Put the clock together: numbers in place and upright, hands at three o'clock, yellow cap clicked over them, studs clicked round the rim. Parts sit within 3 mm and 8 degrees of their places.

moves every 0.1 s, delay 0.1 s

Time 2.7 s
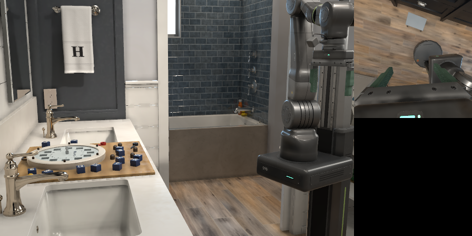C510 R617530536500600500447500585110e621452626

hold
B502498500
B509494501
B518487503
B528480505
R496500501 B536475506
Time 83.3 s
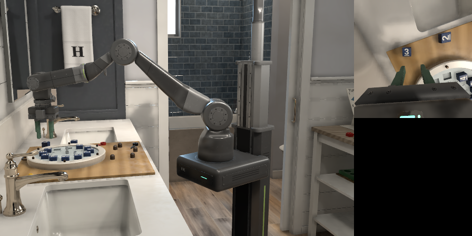C510 R362587635500600500600500493041e449500619

R493508518500504501500
R497506509501503501500
R500502503501501500500
R501500501500500500500
hold
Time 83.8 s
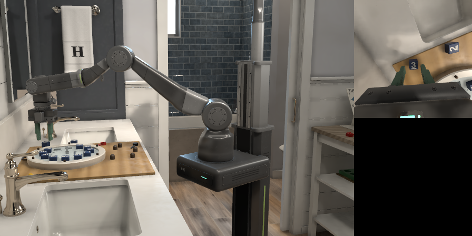C510 R359590640500600500599500489041e446505622

hold
R503503500
R504508501
R503509501500501500500
R502508501500501500460
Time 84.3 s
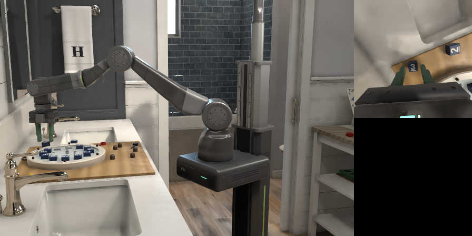C510 R360593641500600500599500488041e446505622

R502505500
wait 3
R501499500
hold
hold
R502492500
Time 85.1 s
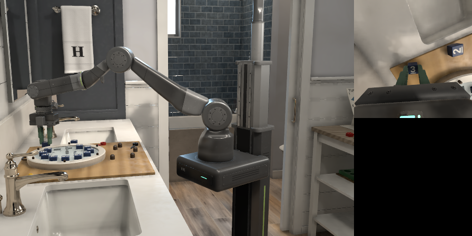C510 R360595641500600500599500488025e446505622

R503484499500498500500
R507474496500490500500
R512470491500482500500
R518476485500470500500
R524487481500460500500
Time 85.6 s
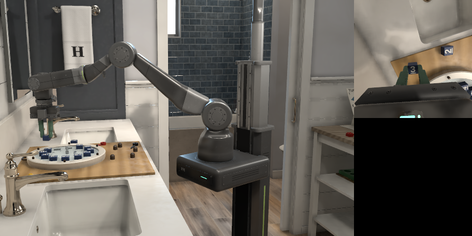C510 R363584638500600500600500508025e451496620

R527495480500455500500
R529498479500453500500
R529499478500452500500
R529499478500451500500
R529501478500451499500
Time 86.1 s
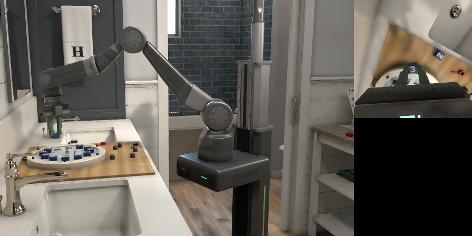C510 R376582628500600500566500575025e460486616

R529504479500453499500
R525507481500458500500
R521508484500465500500
R515507489500476500500
R508504495500487500500
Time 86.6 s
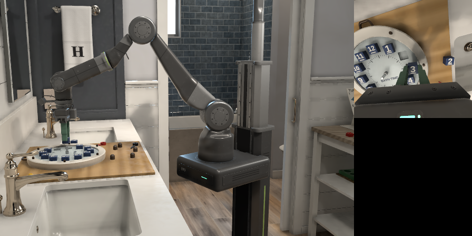C510 R389586617500600500491500600025e468478610

R504502498
R502500499500499500500
hold
hold
R501503500
